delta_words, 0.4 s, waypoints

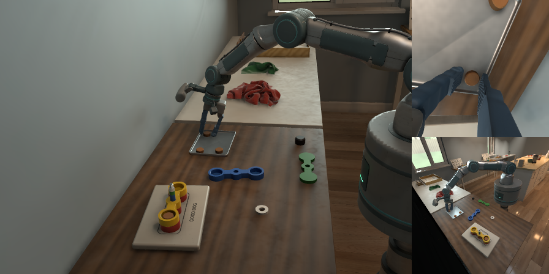R -51 700 1434, -28 96 4, -95 -29 15, 35. Base. Camera 725, -3 45 89, 100 6 0

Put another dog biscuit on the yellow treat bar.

R down 1 close 11 B500500500
